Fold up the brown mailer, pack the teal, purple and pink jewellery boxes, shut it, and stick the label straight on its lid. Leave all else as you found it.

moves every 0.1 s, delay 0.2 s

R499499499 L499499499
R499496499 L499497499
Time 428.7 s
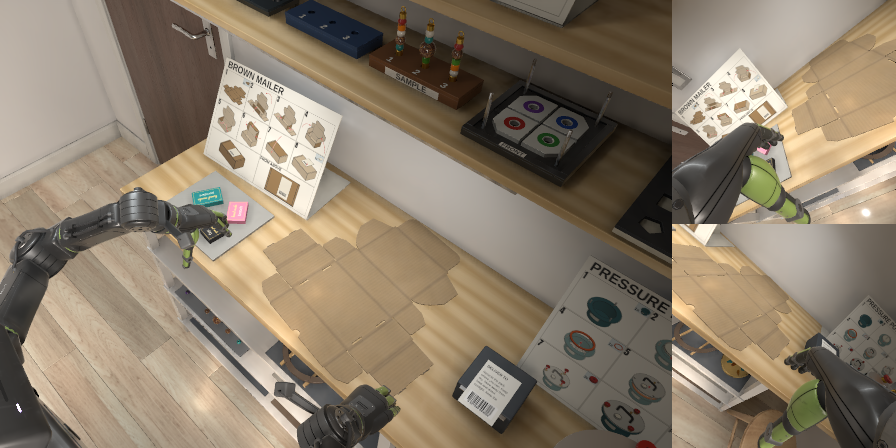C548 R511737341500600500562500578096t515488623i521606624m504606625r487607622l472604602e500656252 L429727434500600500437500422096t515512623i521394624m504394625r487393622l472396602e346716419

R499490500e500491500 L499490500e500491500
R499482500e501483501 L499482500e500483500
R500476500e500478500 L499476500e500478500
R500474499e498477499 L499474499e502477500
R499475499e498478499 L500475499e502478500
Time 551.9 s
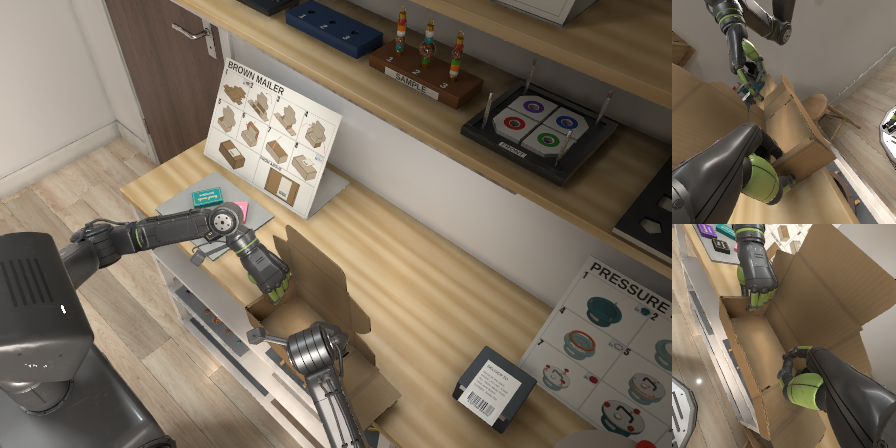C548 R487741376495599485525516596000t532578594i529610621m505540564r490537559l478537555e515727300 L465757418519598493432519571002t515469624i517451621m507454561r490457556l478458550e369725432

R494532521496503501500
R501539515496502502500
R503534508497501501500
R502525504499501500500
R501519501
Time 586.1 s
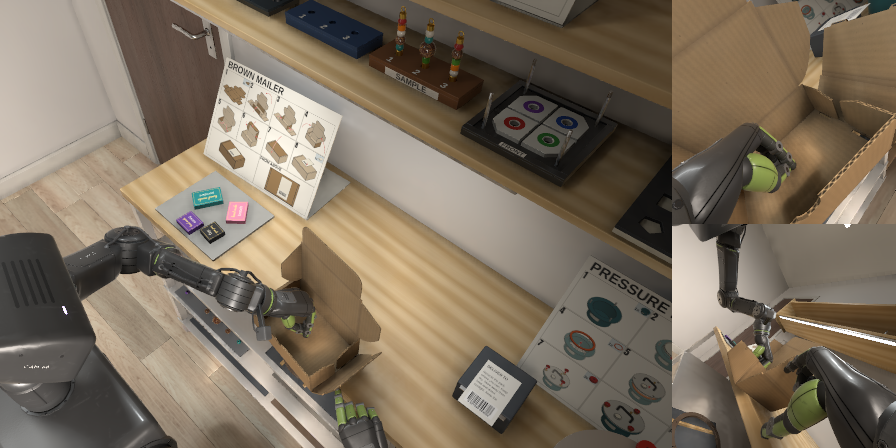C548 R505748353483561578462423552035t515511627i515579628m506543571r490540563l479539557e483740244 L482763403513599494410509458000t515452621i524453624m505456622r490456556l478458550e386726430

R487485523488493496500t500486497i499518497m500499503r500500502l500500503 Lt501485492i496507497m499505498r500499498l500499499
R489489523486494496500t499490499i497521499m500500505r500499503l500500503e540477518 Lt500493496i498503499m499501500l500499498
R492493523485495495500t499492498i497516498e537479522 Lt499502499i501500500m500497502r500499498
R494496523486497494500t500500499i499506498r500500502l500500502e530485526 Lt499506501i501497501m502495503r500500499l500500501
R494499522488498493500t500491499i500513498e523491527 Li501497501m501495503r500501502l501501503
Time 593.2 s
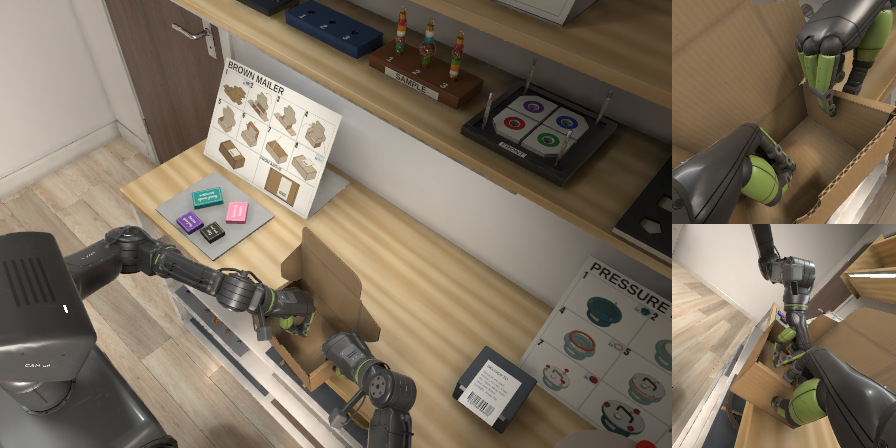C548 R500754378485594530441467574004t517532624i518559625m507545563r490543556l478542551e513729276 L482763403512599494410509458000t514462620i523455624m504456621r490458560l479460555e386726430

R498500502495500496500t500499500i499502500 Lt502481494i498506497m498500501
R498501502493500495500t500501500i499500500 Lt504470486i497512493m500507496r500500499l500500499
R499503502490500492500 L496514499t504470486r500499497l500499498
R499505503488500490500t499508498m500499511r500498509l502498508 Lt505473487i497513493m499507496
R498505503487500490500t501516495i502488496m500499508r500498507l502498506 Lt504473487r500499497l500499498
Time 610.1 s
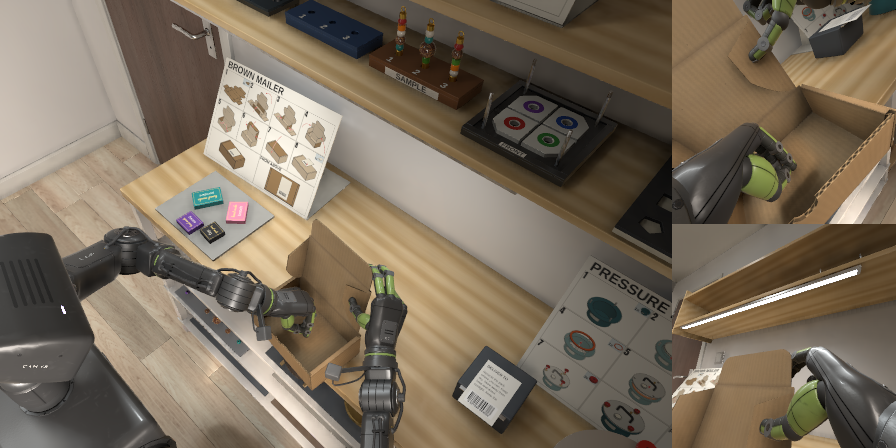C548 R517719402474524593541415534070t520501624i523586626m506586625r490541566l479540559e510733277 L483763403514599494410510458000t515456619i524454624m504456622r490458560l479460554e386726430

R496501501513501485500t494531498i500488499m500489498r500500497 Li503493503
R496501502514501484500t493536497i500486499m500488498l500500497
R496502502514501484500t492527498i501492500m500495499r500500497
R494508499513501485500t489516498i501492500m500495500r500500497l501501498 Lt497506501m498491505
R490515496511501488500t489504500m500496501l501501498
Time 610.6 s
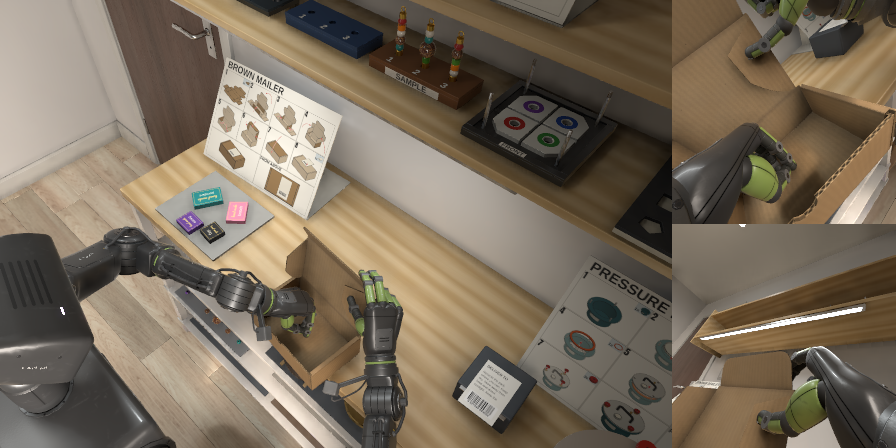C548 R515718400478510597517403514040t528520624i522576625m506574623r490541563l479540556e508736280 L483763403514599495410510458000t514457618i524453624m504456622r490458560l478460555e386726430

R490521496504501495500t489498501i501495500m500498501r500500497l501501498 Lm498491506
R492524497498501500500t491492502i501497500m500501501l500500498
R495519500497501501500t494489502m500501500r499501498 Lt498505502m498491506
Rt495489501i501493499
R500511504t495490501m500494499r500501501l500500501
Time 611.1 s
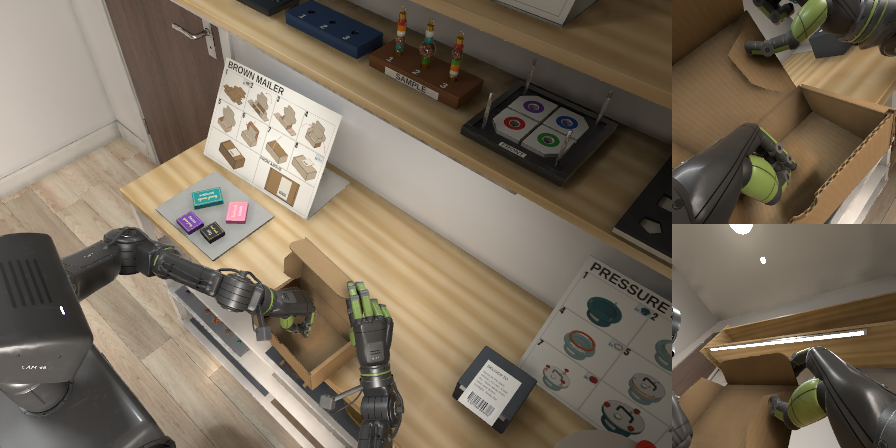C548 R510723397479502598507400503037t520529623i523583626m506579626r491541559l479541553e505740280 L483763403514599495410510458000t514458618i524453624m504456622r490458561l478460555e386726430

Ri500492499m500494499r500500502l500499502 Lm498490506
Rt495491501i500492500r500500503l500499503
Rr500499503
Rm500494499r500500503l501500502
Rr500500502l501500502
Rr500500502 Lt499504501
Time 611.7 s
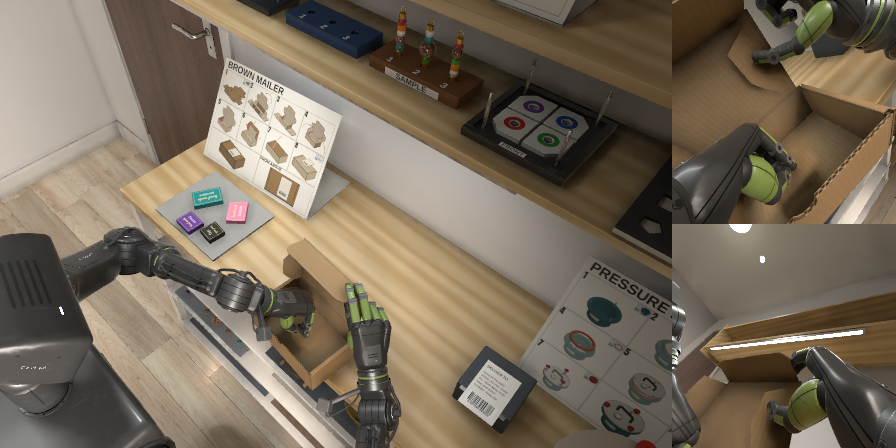C548 R510724396479502598507400503045t520523623i524585626m506582626r490541564l479539558e504740279 L483763403513599495410510458000t514458618i524453624m504456622r490458561l478460555e386726430

hold
Rt495493501l500500501
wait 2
Rt495493501
hold
R500510504499500498500
R499511504500500497500
R499511504501501496500 Lt499504501
R499511504502501495500
R500511505502500495500
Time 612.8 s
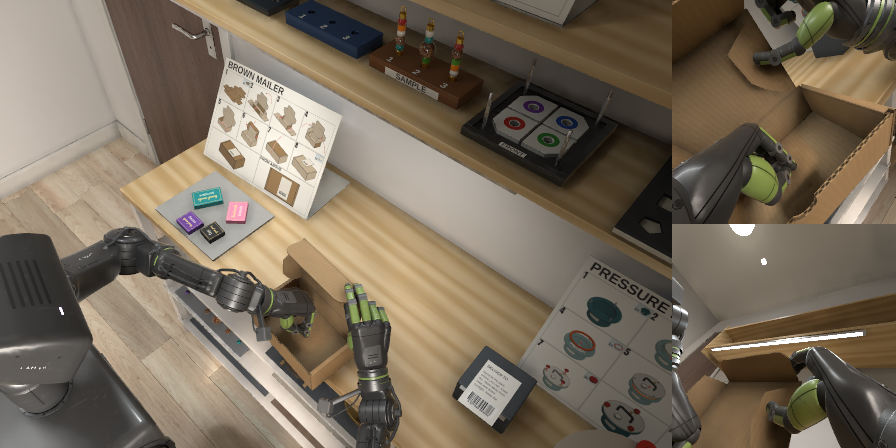C548 R510724396479500598504400501045t521523623i524585626m506582626r490541564l479539558e504740280 L483763403513599495410510458000t514458618i524453625m504456622r490458561l478460555e386726430

R500511505501500496500
R500510505500501497500
hold
hold
R504499509494500505500r500500501
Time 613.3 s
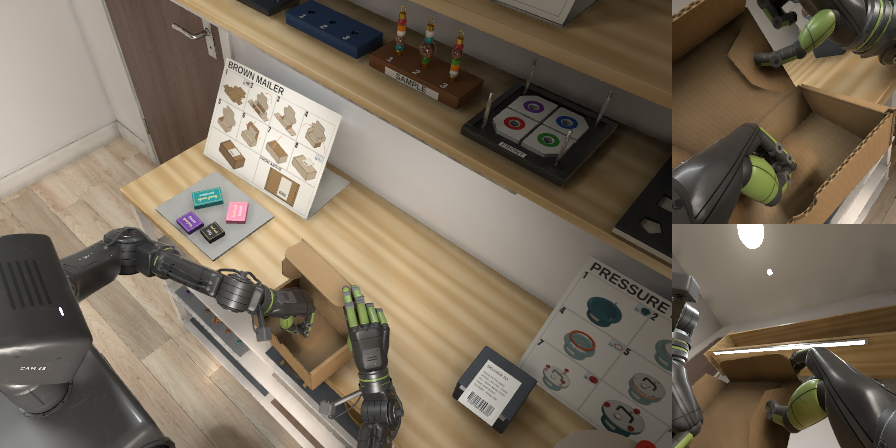C548 R510725396479497598498400496045t522524623i523585626m506583626r490541564l479539558e504740281 L482763403513599495410510458000t514459618i524453625m504455622r490458561l478460555e386726430

R507489512489499510500t493490502i500493500m501495500
R507485509488499512500t493485502i500501500m501504500l500500501
R505485503488500513500t494487501i501508500m500511500r500500501
R504488497488502513500t494490499i501509499m500511499
R503491491489503512500t495493498i500506499 L495518499499499503500
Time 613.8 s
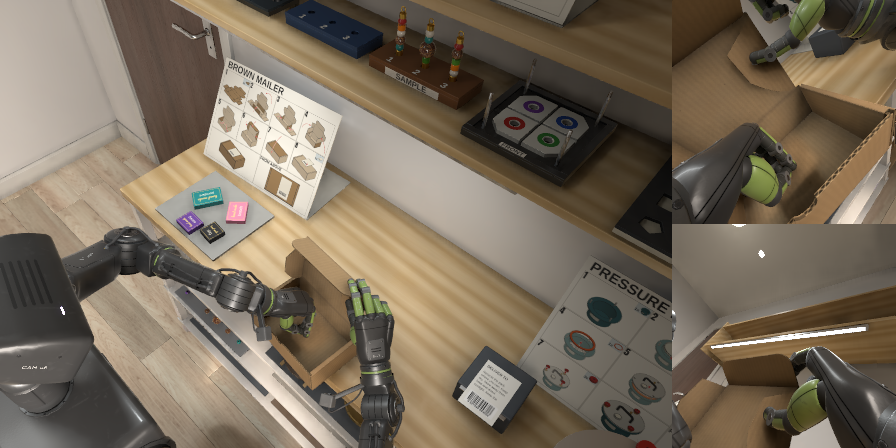C548 R512720398478508597513402511057t520510625i523583626m507582626r490541565l479539559e507737277 L483763403513599495410510458000t514459618i524453624m504456622r490458561l478460555e386726430

R504494484490502511500t496496499i500502500m500502500 L496510500502497500500t500503501
R506497477492501509500 L497502501506494496500
R512499471494501507500t498500500 L503499504508492494500
R517499466495501505500t500502500 L509497506510490492500t500491497i498505499m498497502
R518498460496502502500t501502501 L514498506511488491500t502477491i495513495m499506496r500500499l501500499
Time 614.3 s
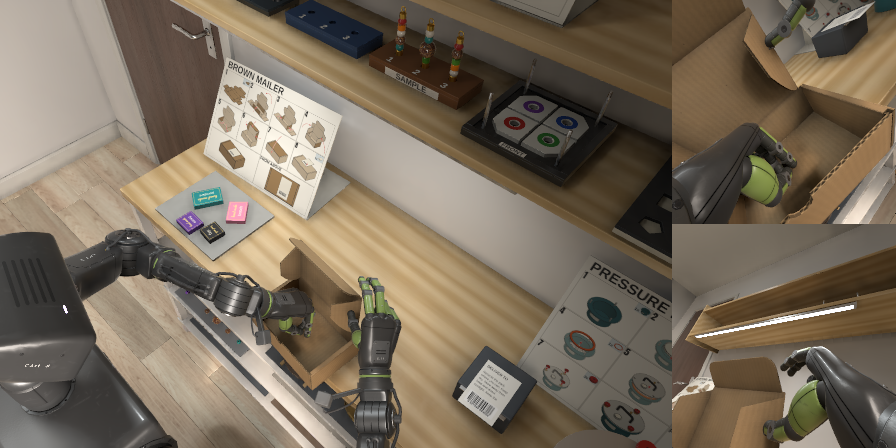C548 R515717389478521595533410528074t514501624i524590626m506590625r490541566l478539559e507732263 L482763403517598501413516453000t515461619i527447627m503453624r490458561l478460555e386728428

R516497455498503501500 L515499505511488491500t504472488i494516493m500514491r500500498l500499498
R515496453498504500500t501501500 L509500503507493495500t504480490r500499497
R512495457498504500500 Lt499520508i500492503m500492505r500501506l500501506
R506496475 Lt496520507i500493503
R501499492499500500500 L498499500500500499500t495519506i500494502
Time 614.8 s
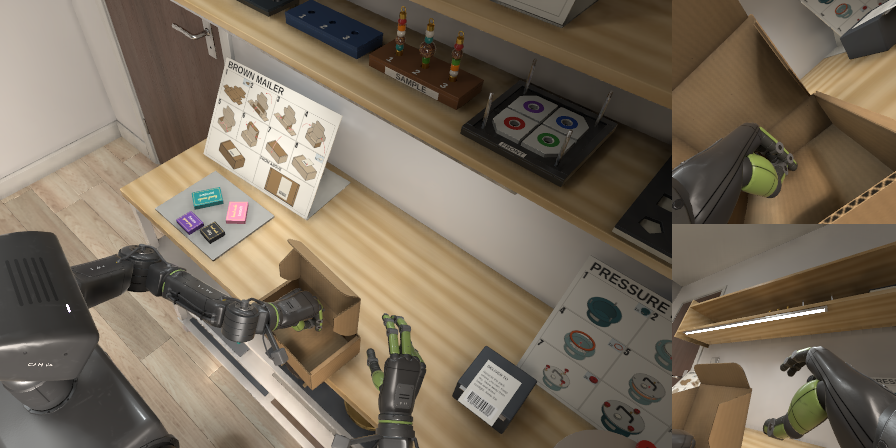C548 R525716364482527595538413532071t514504624i524590626m506590625r490541566l478539559e505714241 L489762406527594520424534444000t518447615i527453625m507455623r490458560l478460554e391733423

hold
R499499501 Lt498509502
Lt500505502i499501500m501500500
R500499500500501500500 L499499500t501504501i498504499m501503498
R503500502499502501500 Lt502490497i496511496m500510494r500500498l501500498
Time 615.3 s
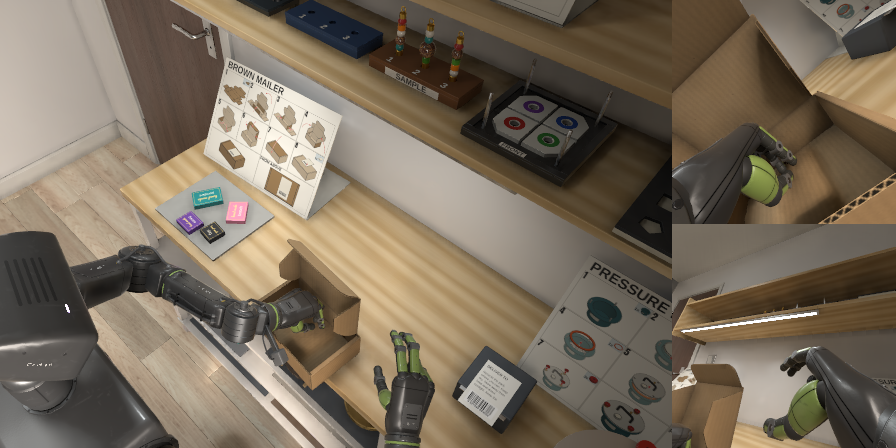C548 R526715363482528594538414533071t514504624i524590626m506590625r490541566l478539559e505711240 L489762407528594520425534444003t514465621i526447627m504447627r490459566l478461560e391733423

R507500504497503502500 Lt504477490i495516493m499515490r500500497
R512500505494505503500 Lt504474489i495514493m499514491l501500497
R516501506492506504500 Li495509495m499510494r500500497l501500497
R518501506491507506500 Lt499508504i499494502m499494503r500500503l500500502
R519502506490508508500 Lt499505504
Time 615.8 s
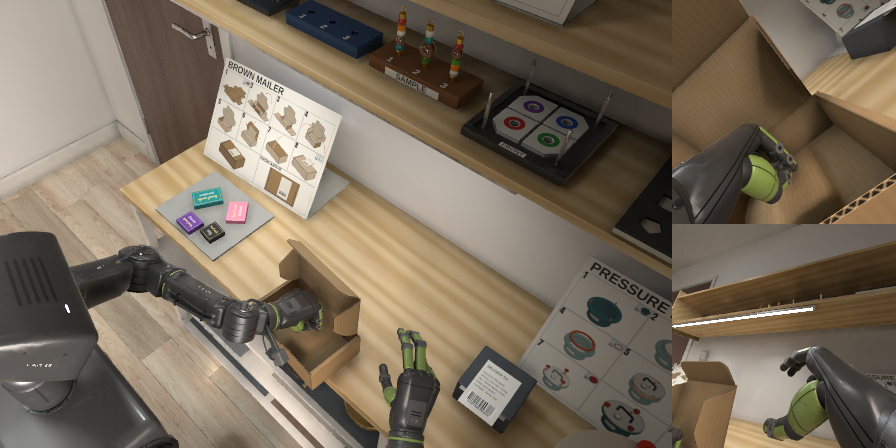C548 R530716364487533593544417536071t515504624i524590626m506590625r490541566l478539559e506713241 L489762407528594520425534444000t516458619i524454624m507455622r490459563l479461557e391733423

R518503505489507509500
R516503503487506509500 Lt499501503i501500500m500498501r500500501l500500501
R513504502486505510500e502506506 Lt500499502
R509505500485504512500e501509508 Le502498502
R504505498485502513500e501508508 Lt500497501
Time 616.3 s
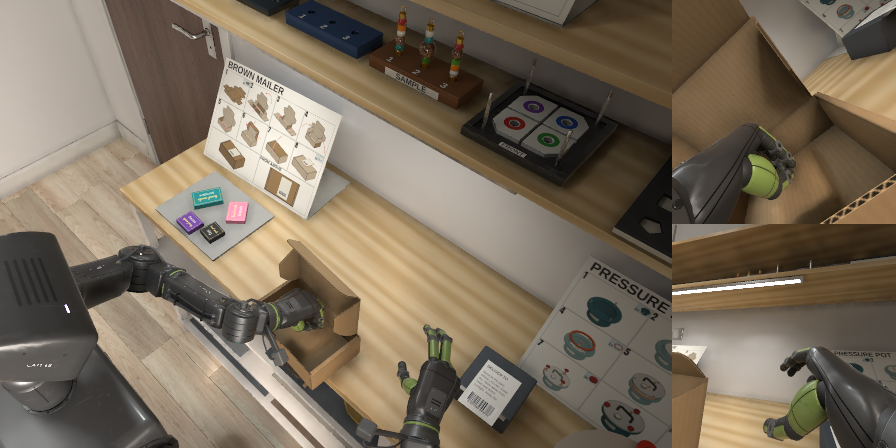C548 R541719366491551586561435545071t515504624i524590626m506590625r490541566l478539559e507715244 L489762406528594520425534444000t515461624i524449626m506449625r490459566l479461560e391733423

R498504496485499512500e502506508 Lt501492497i499505498m500505497l500500499
R492503494485497512500e502506507 Lt502479491i497511495m499511494r500500497l500500497
R488502492485495512500e503505508 Lt504470484i495516493m498515491
R484499491486494511500e504504509 Lt504469483i495516492m498515491r500500497l501500497
R482498489487493509500e504503508 Lt503473485i495513493m498513492r500500497l501499498
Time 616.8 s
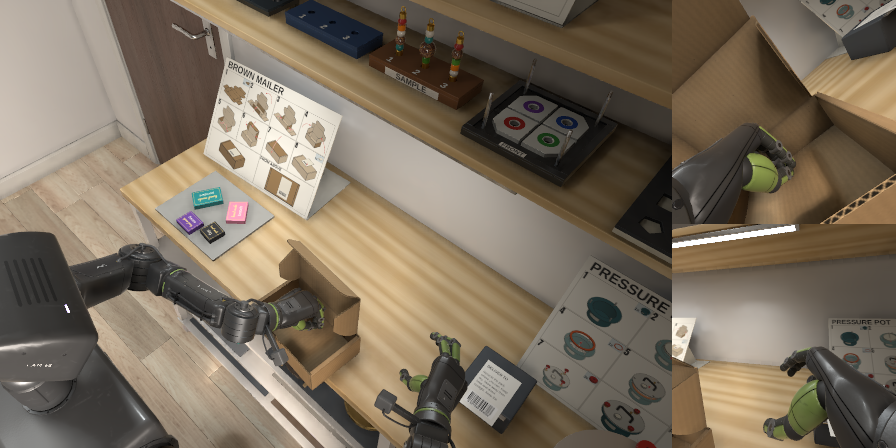C548 R539723363474570567573469561071t515504624i524590626m506590625r490541566l478539559e508719248 L489762407527594520425534444000t516456623i525451625m506452624r490459564l479461557e391733423

R480498488488491508500e503503507 Lt502483491i496508496m498508495l501499498
R481496488490491507500e503502507 Lt501492496i499505498m499504498r500500497l500500498
R483496489492492506500e503501507 Lt501501500i500502500m500499501r500500497l500500498
R485496490493493505500e502502505 Lt500505501i499500500m502497502l500500498
R488496491494494504500e502502505 Lr499499498l500499498
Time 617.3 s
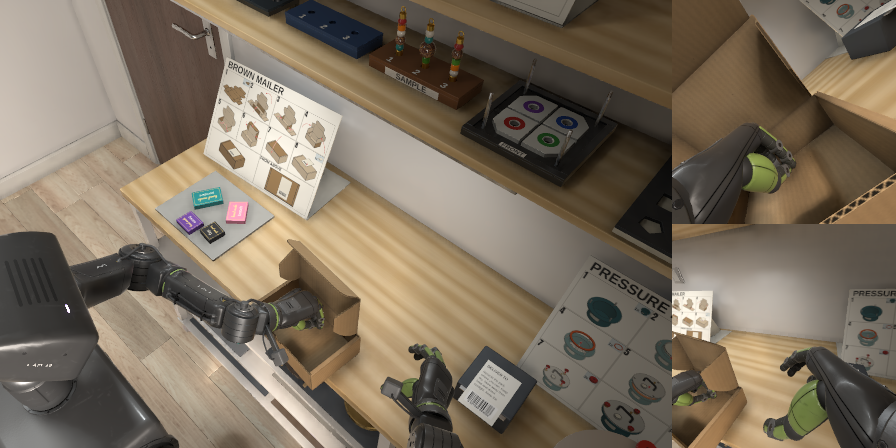C548 R530722357456576548566491574071t515504624i524590626m506590625r490541566l478539559e509721252 L489762407528594520425534444000t515453622i525450625m504453624r490460560l479460554e391733423

R492497494496496502500e501501503 Lr499498500l500499500
R495498497e501500501 Li501499500r500499501l500500501
R497498499500499500500
Lr500500501l500501501
Lm500499500r500500501
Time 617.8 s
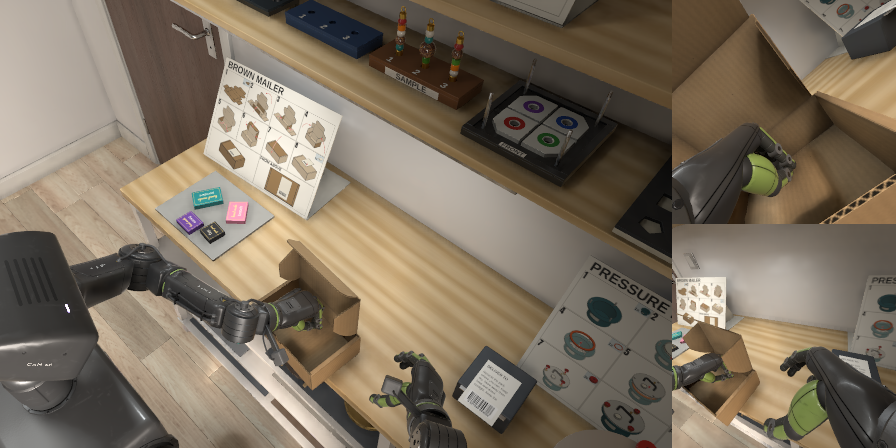C548 R526721353449577539561500579071t515504624i524590626m506590625r490541566l478539559e510721253 L489762407528594520425534444000t515458623i524452625m505451625r490458559l478460554e391733423

hold
Ll501500501
Lt500500499
R498499499 Lt501490496i499502499m500504498r500500501
R497498499 Lt503478490i497509496m500510494r499500500
R498498499 Lt504470484i496513493m499514491r500500498l500499498
Lt505471485
Li497513493r500499497
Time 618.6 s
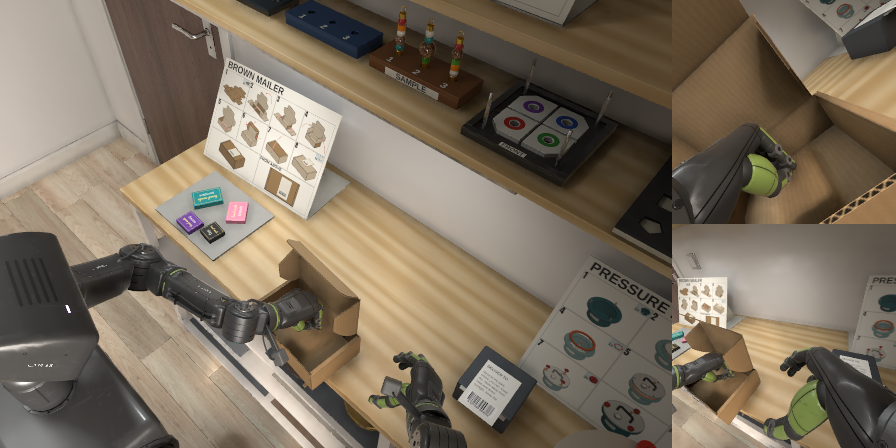C548 R525721353449577539561500580071t515504624i524590626m506590625r490541566l478539559e510721253 L489762407528594520425534444000t514455622i524454624m505452624r490458560l479460555e391733423

Li501518491l500499498
L504499506r500499498
R498499500 L512499514t504477488i500515493m498512493r500499498l500499498
L518499519t502486493i500510496m498507496r500499498l500499498
L519499520t500495497i501505498m498503498r499499498
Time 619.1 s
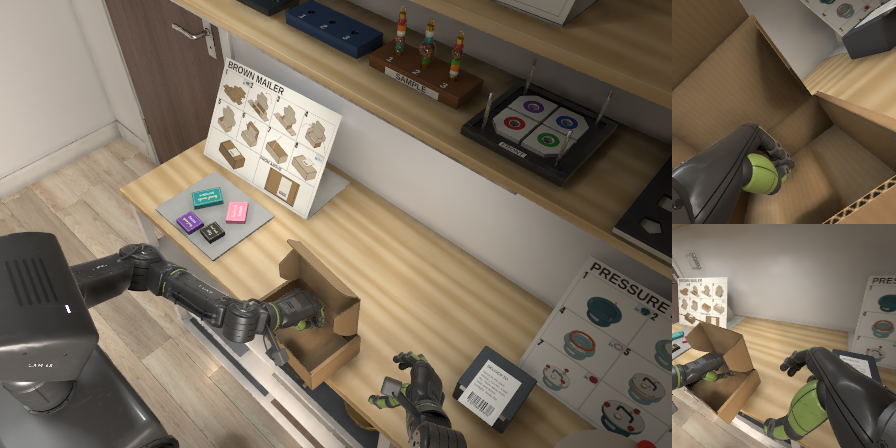C548 R525721353449577539561500580071t515504624i524590626m506590625r490541566l478539559e509721253 L491762408528594520425534444000t515453621i522450625m507451624r490457557l478458552e393732424

L519499520t499504500i502500500m499499501r499499498l500499498e511491502
L518499520t499505501i500498501m500498501r499500500l500500501
L518499520t499504501r500501502l501501502
L518499520r500502504l501502504
L509495512498499503500i499501500r500501504
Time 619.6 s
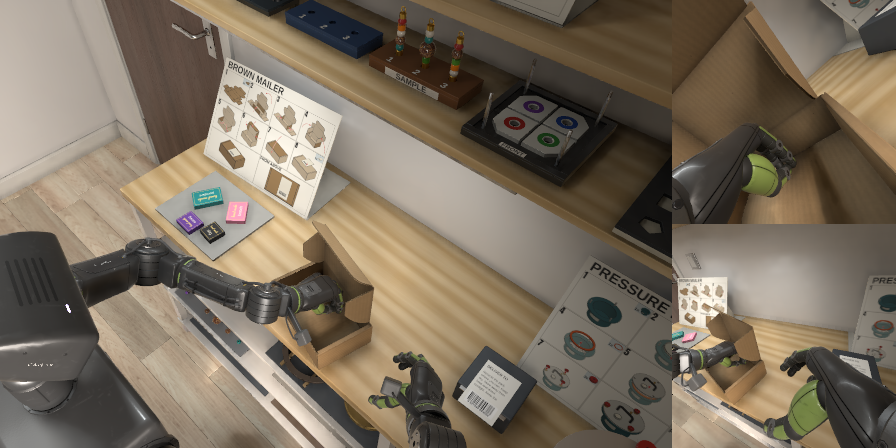C548 R525721353449577539561500580071t515504624i524590626m506590625r490541566l478539559e509721253 L502763419527594520424534444000t515456621i525449626m505450625r489457555l478457550e398728424

L495489498494500508500r500501503l501501503
L487483489492500510500t501489496i498508497m500506497
L485480489493499510500t503478489i497511495m500512493e506485507
L486477491494499509500t502481492i497508497m500509494e507484507
L488472493495499507500t501492498i499500500m500502498r500500502l500500502e507484506
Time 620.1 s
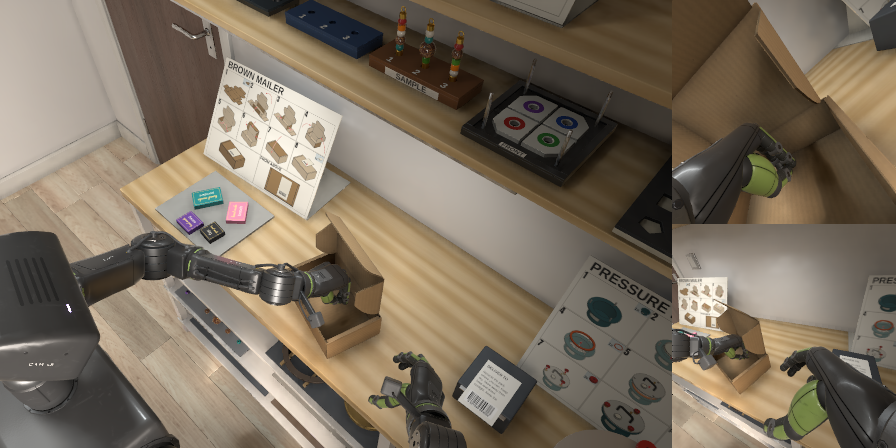C548 R525721353449577539561500580071t515504624i524590626m506590625r490541566l478539559e509721253 L502758420517598512422521441000t515455621i524451625m505451625r490459560l479460554e402722426

L489470494495498506500t500509502i500491500m500491500r500501505l500501504
L490469494495498507500t500513503i500489500m501489501
L492477496496499505500i501492500r500501503l501501503
L496489498i500494500m500495501r500500502
L498498500
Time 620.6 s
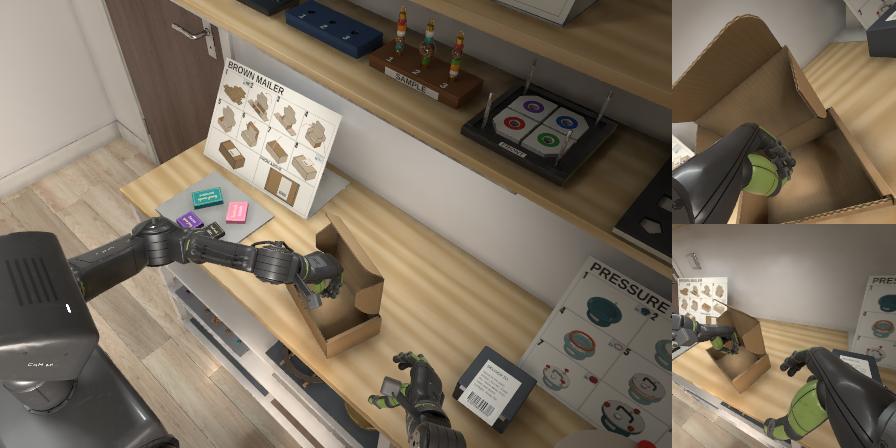C548 R525721353449577539561500580071t515504624i524590626m506590625r490541566l478539559e509721253 L496743416504600503422505438004t515462623i524443625m506442625r490460565l478461558e406715429

Lm501500500
Lt501500500i499500500
hold
hold
L498499500
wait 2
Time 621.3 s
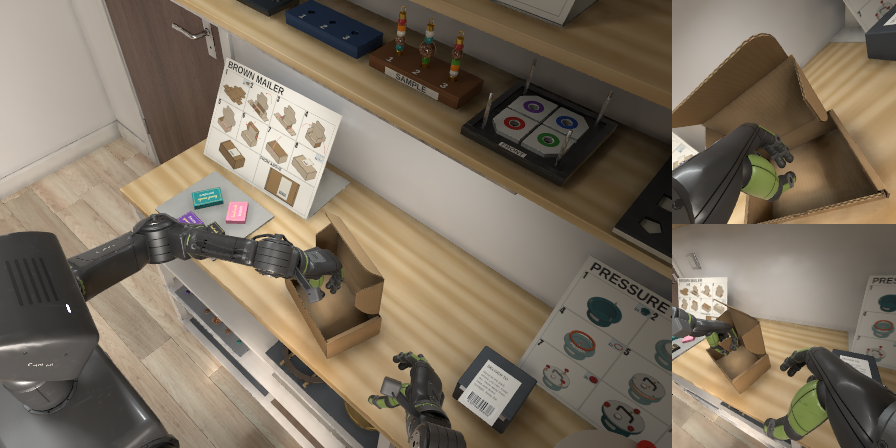C548 R525721353449577539561500580071t515504624i524590626m506590625r490541566l478539559e509721253 L495742416503600502422503437011t515466624i523440625m507440625r490459566l479461559e406715429

L495498500500499500500
L476497498499494501500
L458495497498489502500t500502500i500498500m500498500
L458495501498488502500
L466496507499489501500t500505500i500496500m500496500e483500507
L477498512500491501500
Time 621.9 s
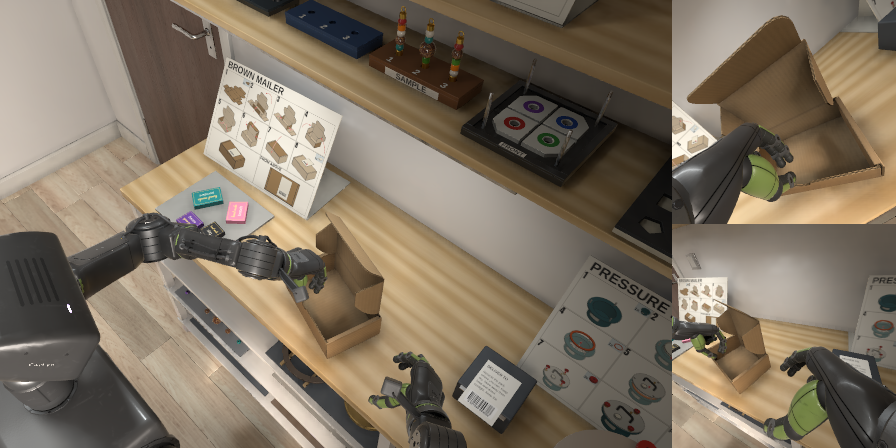C548 R525721353449577539561500580071t515504624i524590626m506590625r490541566l478539559e509721253 L482741416501600500431501428014t515467624i523439625m507439625r490459566l479461559e399717431

L484499515500493501500t500505500i500495500m500495500
L486499516500494501500
L486499516500494500500t500505500i500494500m500494500
L486499516500493500500
L486499516500493500500t500506500i500495500m500495500
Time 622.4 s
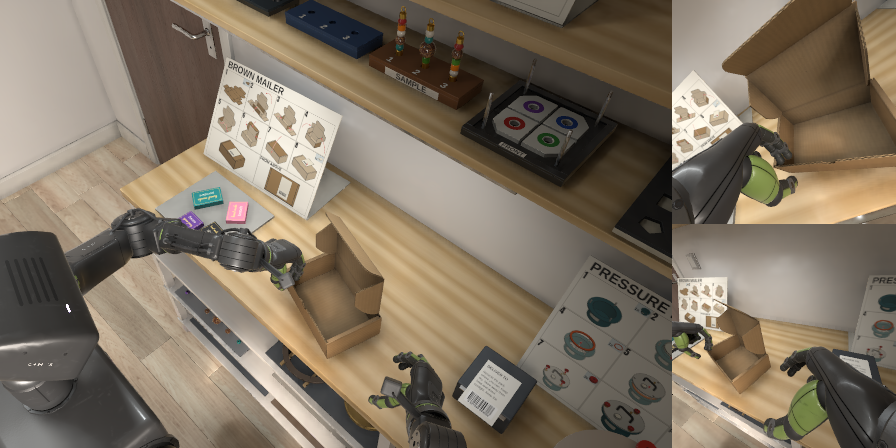C548 R525721353449577539561500580071t515504624i524590626m506590625r490541566l478539559e509721253 L472741423500600500442500419026t515474624i523433625m507432625r490459566l479461559e391716434

L486498516500494500500i500496500m500496500
L486499516500494500500t500506500i500495500m500495500
L486499516500494500500
L486499516500494500500t500506500i500495500m500495500
L486499517500493500500e488495504
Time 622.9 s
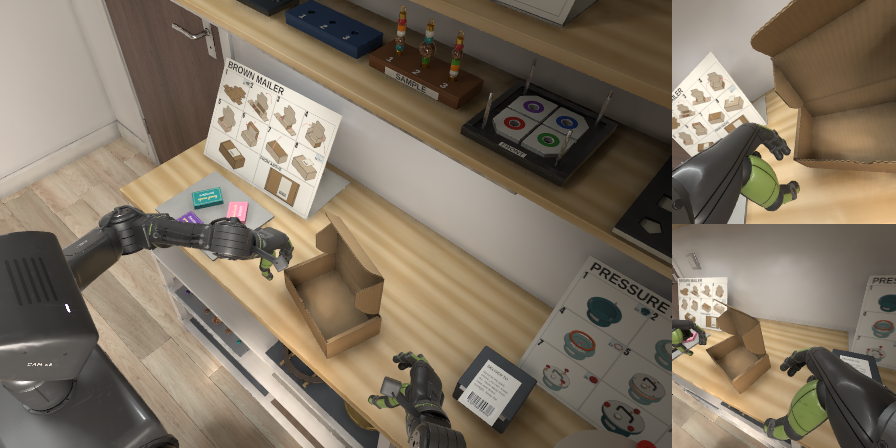C548 R525721353449577539561500580071t515504624i524590626m506590625r490541566l478539559e509721253 L465740433500600500453500412042t515482624i523425625m507425625r490459566l479461559e385716436

L486499516500493500500t500505500i500495500m500495500
L487498516500494500500t500504500i500496500m500496500
L486499517500494500500t500505500i500495500m500495500
L483499520500493500500
L479500524500491500500t500504500i500496500m500496500
